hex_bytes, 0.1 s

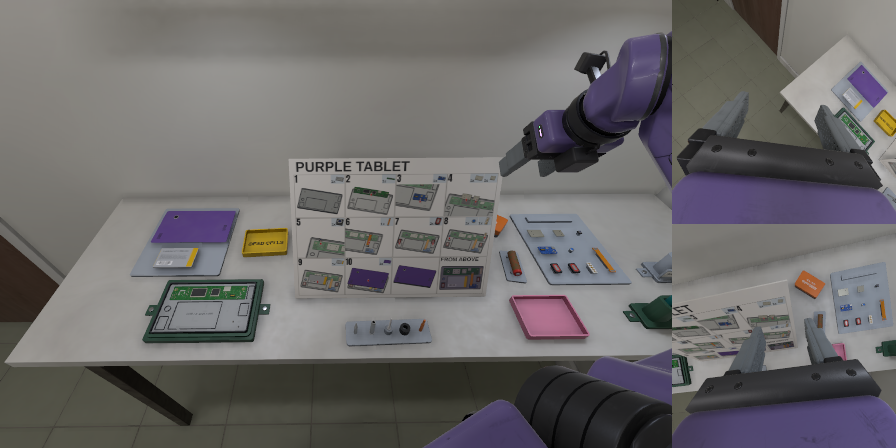R 315 296 421, -2 86 50, 100 1 1, 56. L -548 248 111, -41 77 49, 77 0 64, 94. Base. Head -26 46. Camera 601, 0 72 70, 100 0 0

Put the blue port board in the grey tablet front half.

86191483B8027E2800682800800800800800800000800800800800800
